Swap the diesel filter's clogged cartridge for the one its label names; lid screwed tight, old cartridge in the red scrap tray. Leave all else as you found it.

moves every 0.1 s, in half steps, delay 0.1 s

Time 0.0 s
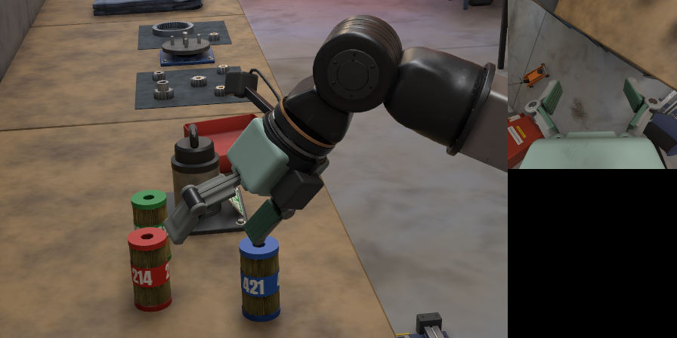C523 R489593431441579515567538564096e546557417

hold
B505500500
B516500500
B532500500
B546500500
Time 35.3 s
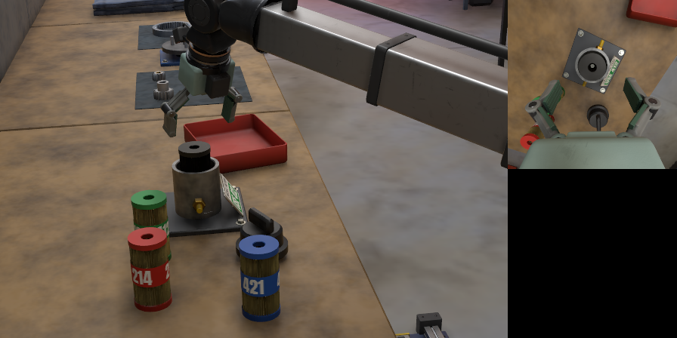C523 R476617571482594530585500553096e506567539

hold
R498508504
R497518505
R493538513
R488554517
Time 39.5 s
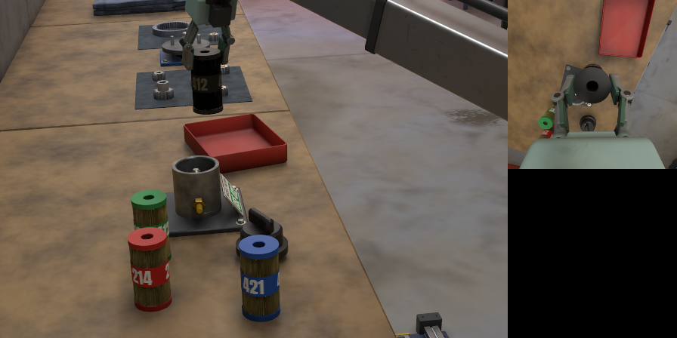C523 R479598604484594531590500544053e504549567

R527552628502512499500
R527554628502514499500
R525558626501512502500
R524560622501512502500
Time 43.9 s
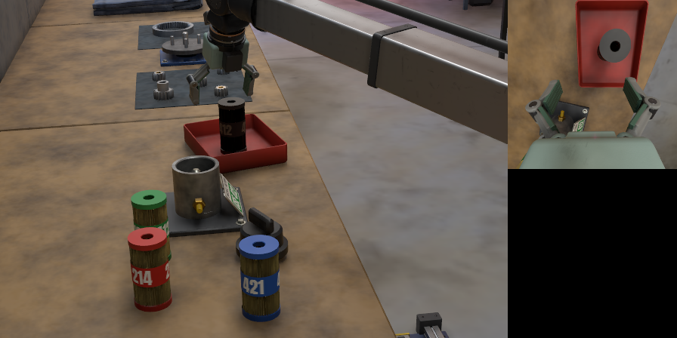C523 R482623625487594532592500539095e506573591

R467498362500484500500
R467498362499484498500
R468498359497486500500
R469498360497486500500
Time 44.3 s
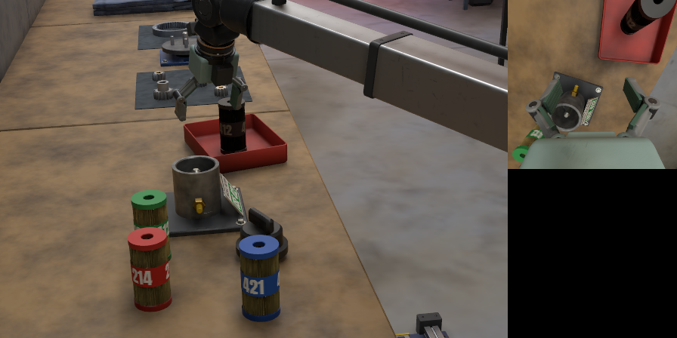C523 R477623603484594531588499547095e504572570

R469498360498486501500
R469498360500484500500
R468498359500484500500
R469496360500484500500
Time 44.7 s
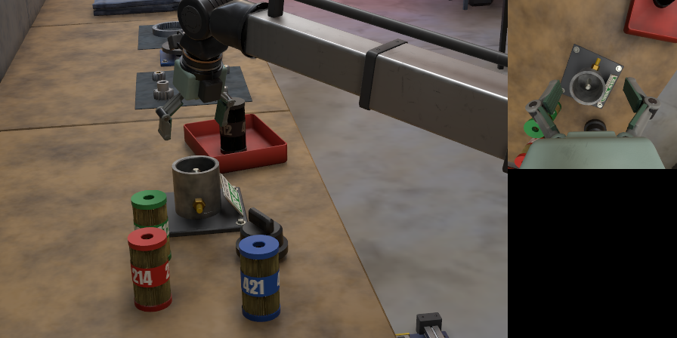C523 R472622580482594529584500554095e501572550

R469496360498484501500
R467496362498484501500
R467498362500486500500
R470498368500486500500
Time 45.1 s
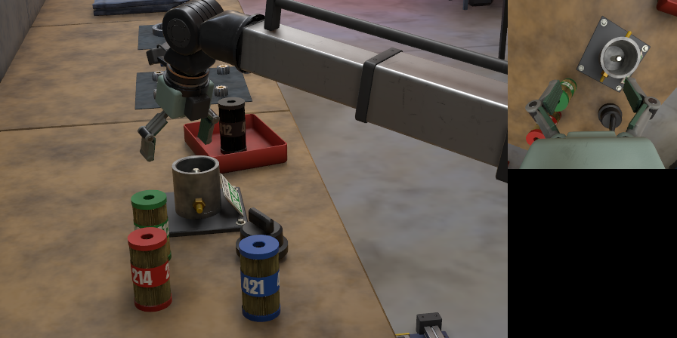C523 R467622557479594527579500561095e499572530

R472498381500488500500
R477498402500490500500
R483500429498492501500
R489500455
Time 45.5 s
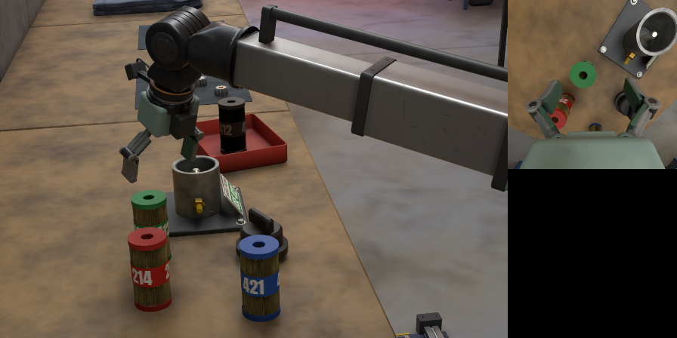C523 R462621539478594526575499566095e497572513

hold
R498500491
hold
hold
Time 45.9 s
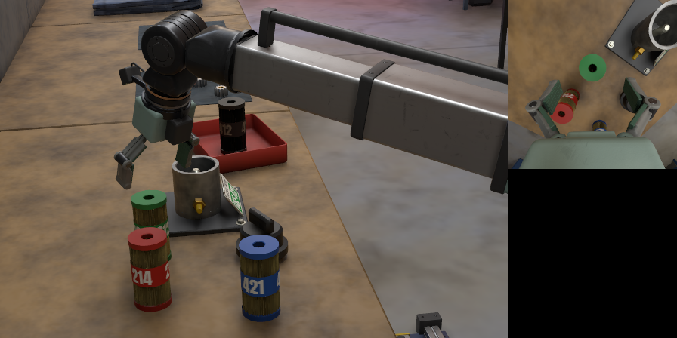C523 R461621534477594525574500567095e496572508

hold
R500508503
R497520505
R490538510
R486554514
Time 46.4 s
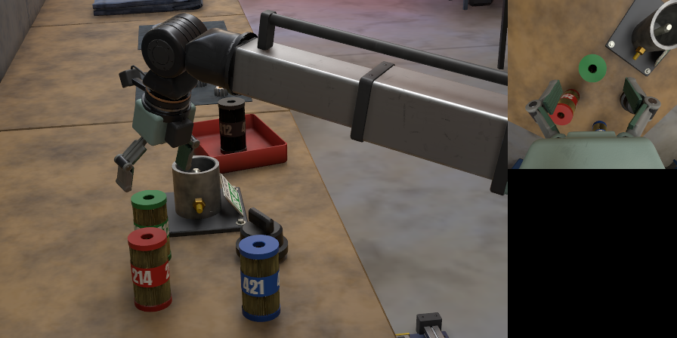C523 R461623535477594525574500567095e496573508

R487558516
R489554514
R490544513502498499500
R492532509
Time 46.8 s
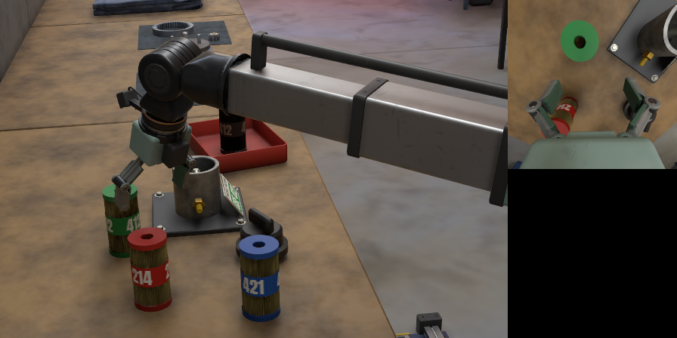C523 R459632537477594525574500567095e494580510

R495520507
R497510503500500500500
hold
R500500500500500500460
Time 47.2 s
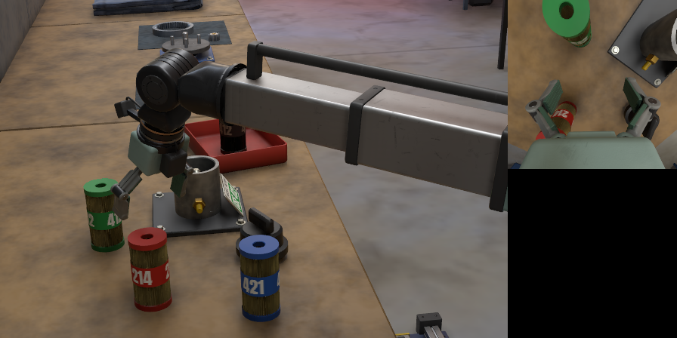C523 R458636538477594525573500568095e493584511

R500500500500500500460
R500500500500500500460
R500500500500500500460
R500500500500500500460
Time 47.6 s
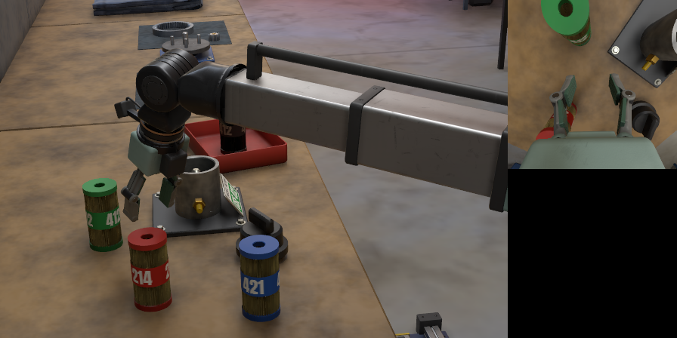C523 R458636538477594525573500568055e493584512

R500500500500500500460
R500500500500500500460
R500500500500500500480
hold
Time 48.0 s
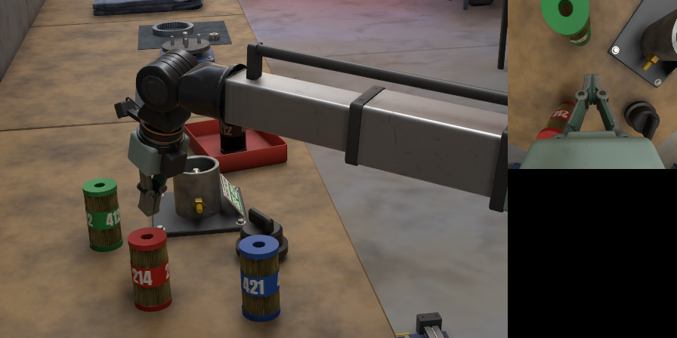C523 R458636538477594525573500568000e493584512

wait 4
R493492503500500500540
R482484510500500500540
R460466520501500502540
R440452531501500502540
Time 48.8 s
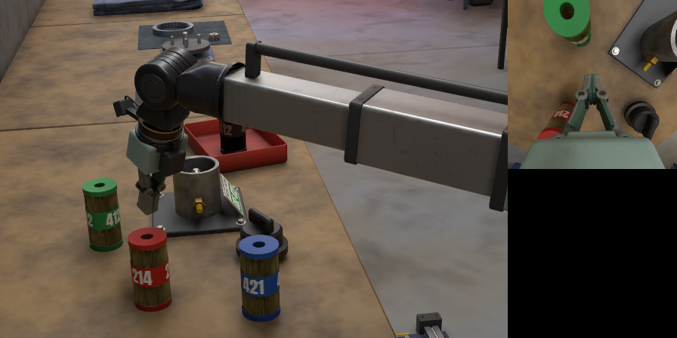C523 R457635539477594525573500568000e492583512

R427442537501500502540
R425440538501500502540
R438450532501500502540
R455464524501500502520
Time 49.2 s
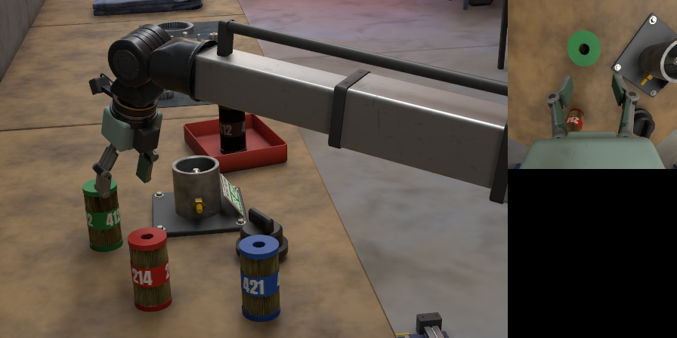C523 R447626544476594526573500568076e482576517

R474480513
hold
hold
hold
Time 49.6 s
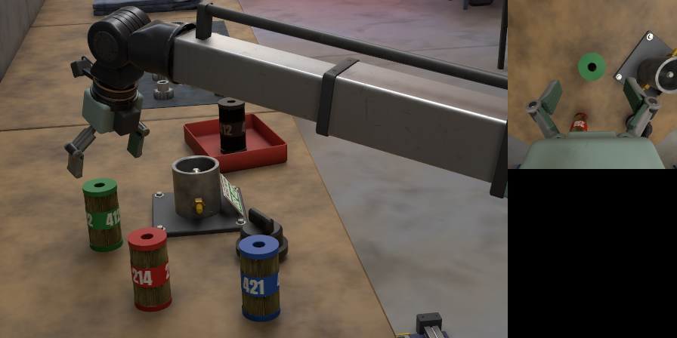C523 R441622547476593526573500568096e476572520

hold
R497508503
R494520505
R489538512
R485554517
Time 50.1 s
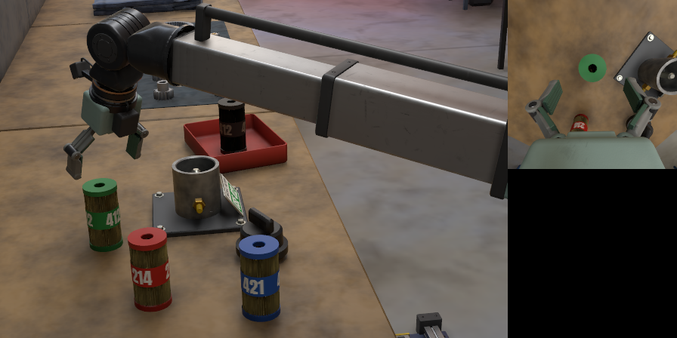C523 R440623547476593527573500568096e476573520

R484558518
R485554517
R487544513
R492534509
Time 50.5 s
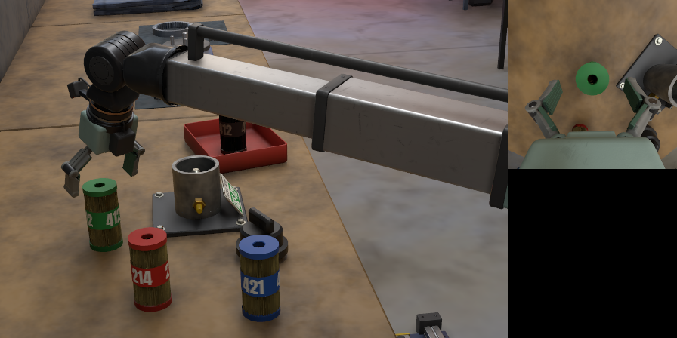C523 R438632550476593527574500568096e474580523

R494520505
hold
hold
R500502500500502500460
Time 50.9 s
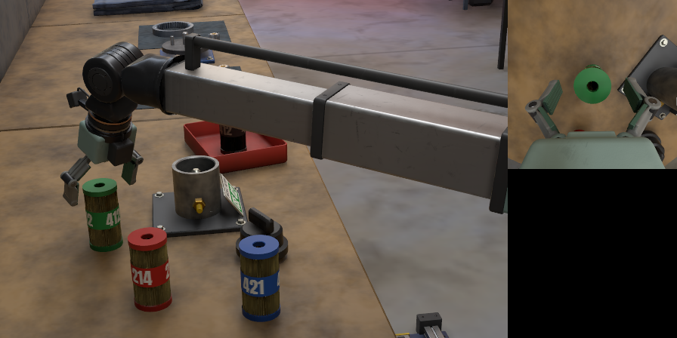C523 R437635551476593527574500568096e473584524

R500500500500502500460
R500500500500500500460
R500500500500500500460
R500500500500500500460
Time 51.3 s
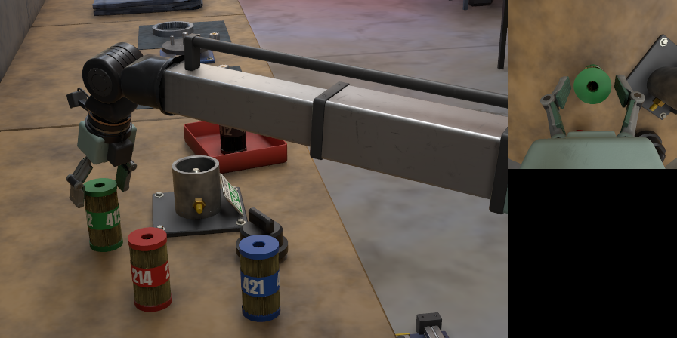C523 R437636551476593527574500567060e472584524

R500500500500500500460
R500500500500500500460
R500500500500500500490
R500500500500500500490
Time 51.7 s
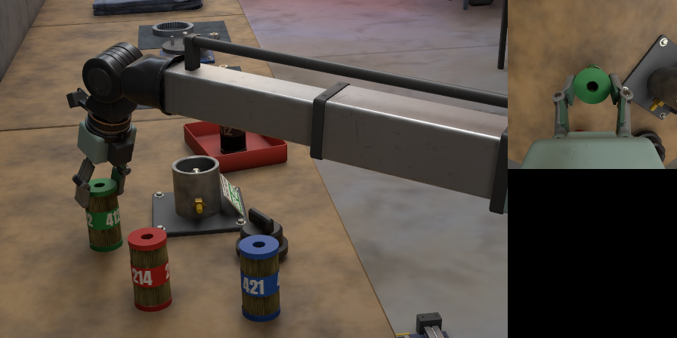C523 R437635551476593527574500567051e472584524

R500500500500500500490
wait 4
R500490500
R500478500
R504452502
R509430505
R527410517500504500500
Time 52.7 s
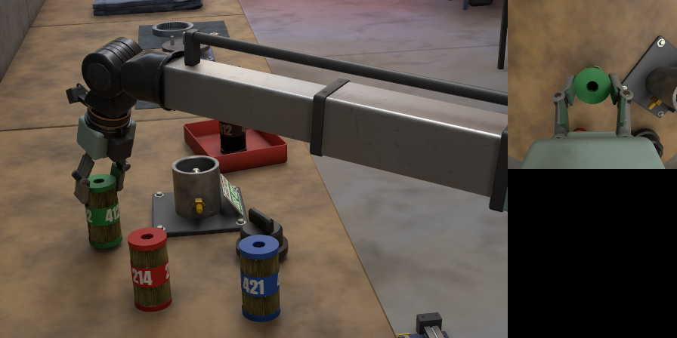C523 R437633551476593527574500567051e472581524

R545402530500506500500
R565406545500510500500
R581416555500512500500
R594430565500514500500
